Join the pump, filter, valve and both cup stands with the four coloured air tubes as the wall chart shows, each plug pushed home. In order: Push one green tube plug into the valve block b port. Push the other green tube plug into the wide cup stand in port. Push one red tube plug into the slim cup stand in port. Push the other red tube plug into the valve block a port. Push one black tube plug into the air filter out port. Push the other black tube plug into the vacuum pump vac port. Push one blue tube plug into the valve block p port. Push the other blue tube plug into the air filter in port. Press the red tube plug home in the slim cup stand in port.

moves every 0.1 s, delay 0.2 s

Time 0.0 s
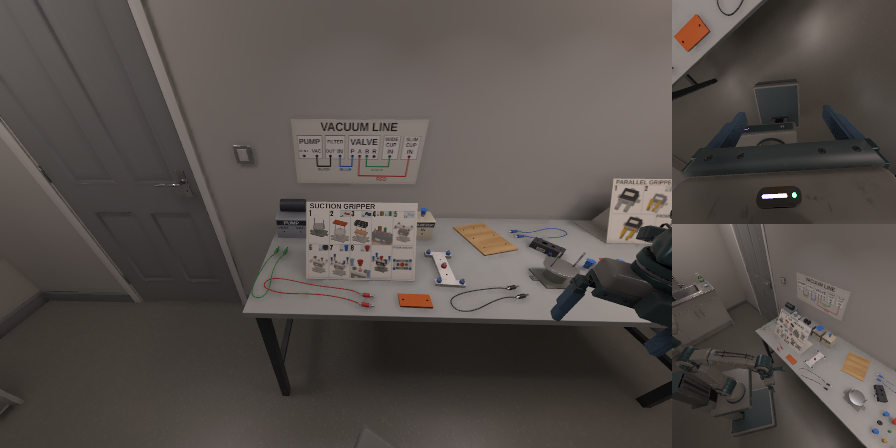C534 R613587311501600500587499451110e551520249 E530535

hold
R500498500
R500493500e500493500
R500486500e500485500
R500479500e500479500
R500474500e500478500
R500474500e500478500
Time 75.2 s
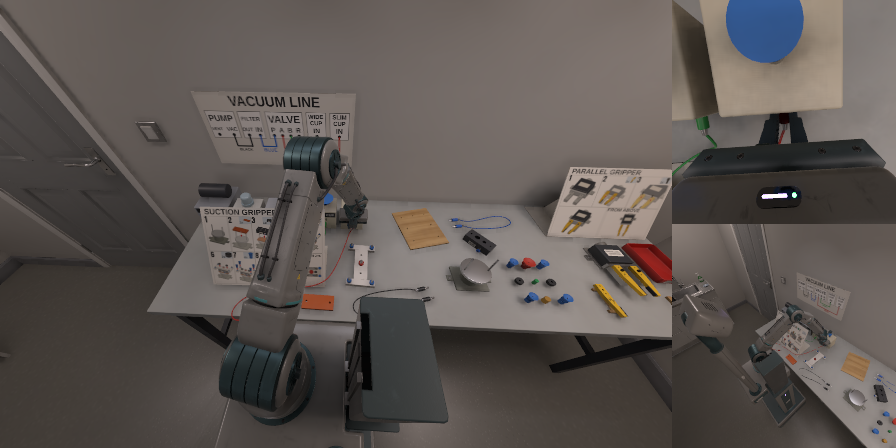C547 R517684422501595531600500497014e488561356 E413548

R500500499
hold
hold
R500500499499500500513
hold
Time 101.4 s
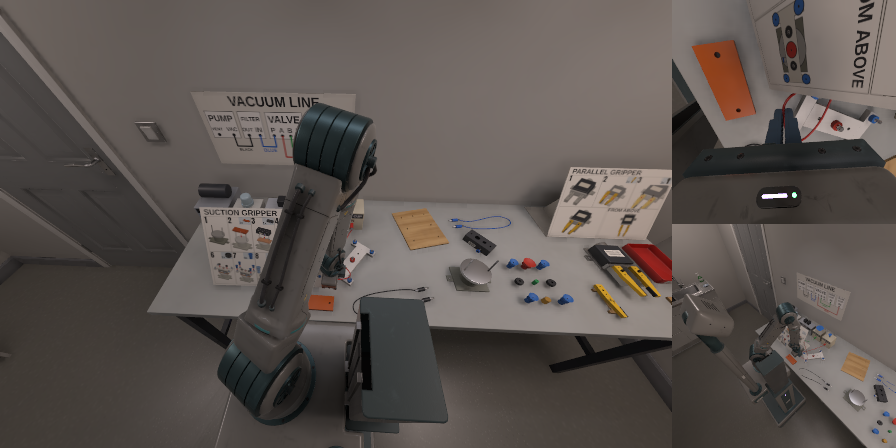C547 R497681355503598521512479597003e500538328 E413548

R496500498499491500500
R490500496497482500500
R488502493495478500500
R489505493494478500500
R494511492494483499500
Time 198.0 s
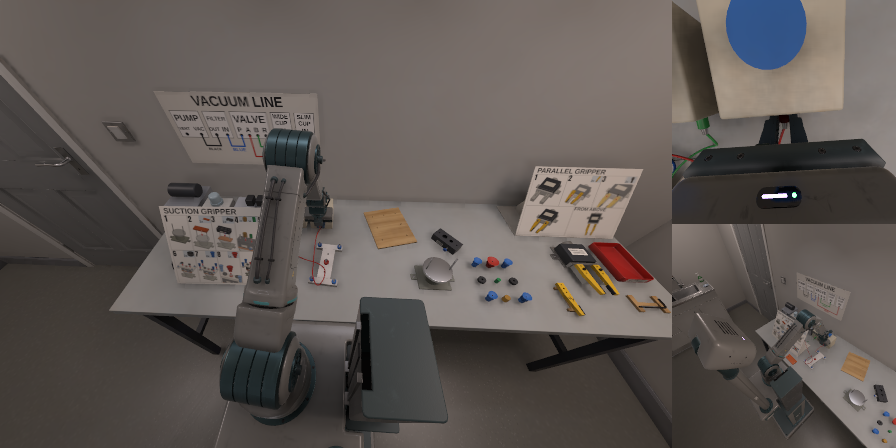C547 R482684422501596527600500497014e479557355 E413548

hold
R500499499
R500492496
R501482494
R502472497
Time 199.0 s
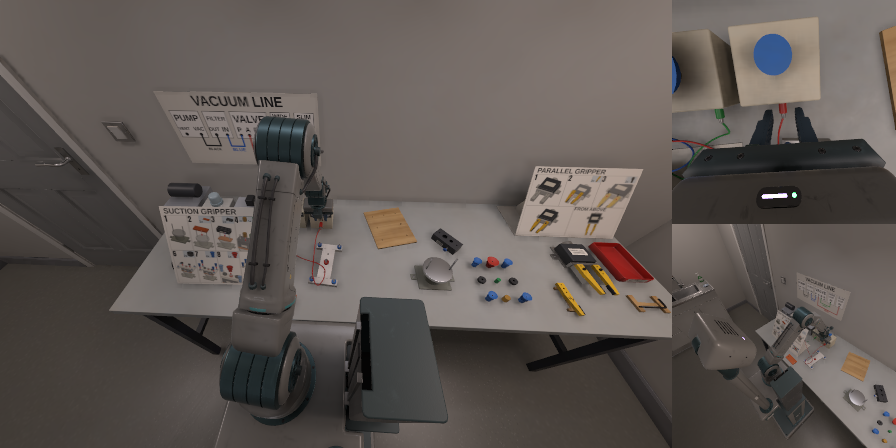C547 R483670421502596527600499496031e478548347 E413548

R481450495497500501500
R478448494497500501500
R477448493496500501500
R478452493496500501500
R482462494
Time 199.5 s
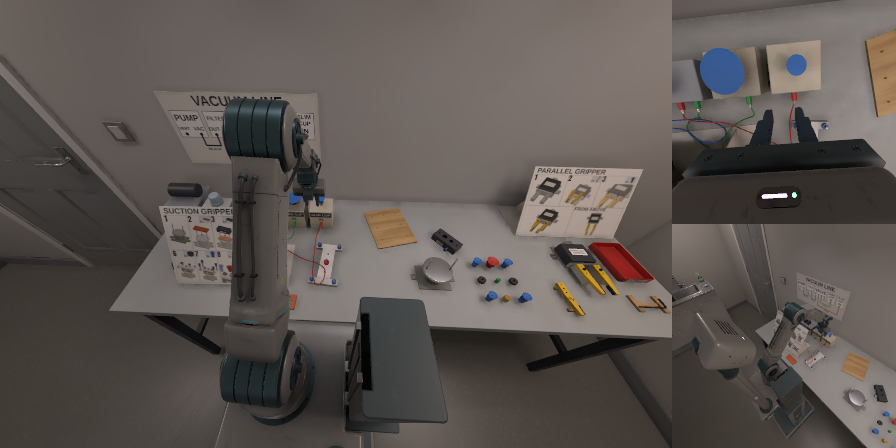C547 R475646419501597522600500496031e472537336 E413548

R487473496498500500500
R493486498
hold
hold
hold
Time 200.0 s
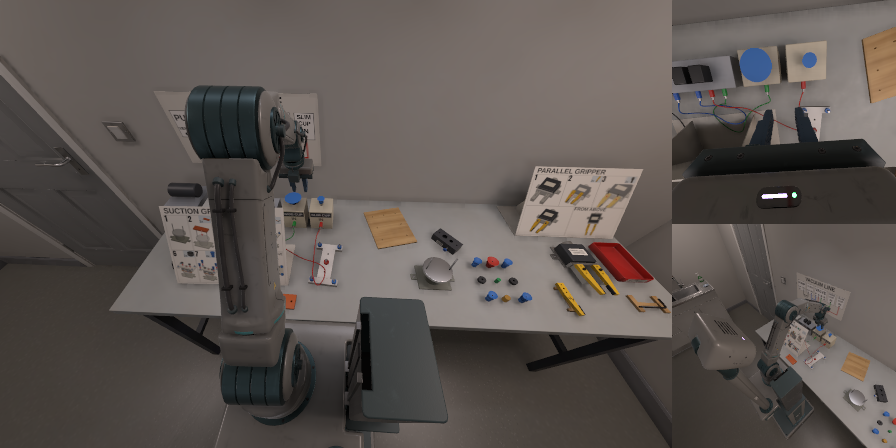C547 R466628417501598518600500496031e469531328 E413548

hold
hold
hold
hold
hold
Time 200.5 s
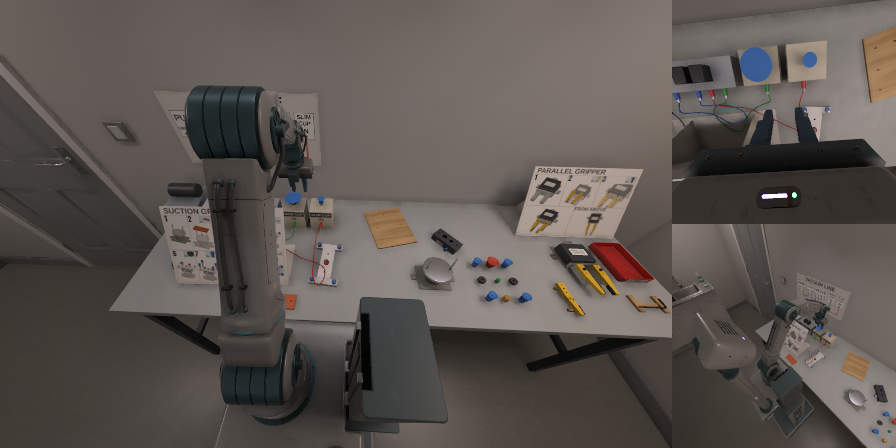C547 R466628417501598518600500496031e469531328 E413548

hold
hold
hold
hold
hold
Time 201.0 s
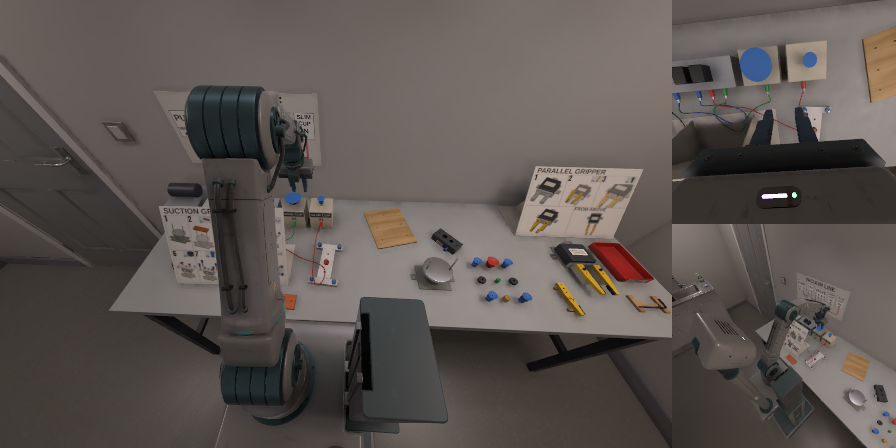C547 R466628417501598518600500496031e469531328 E413548

done
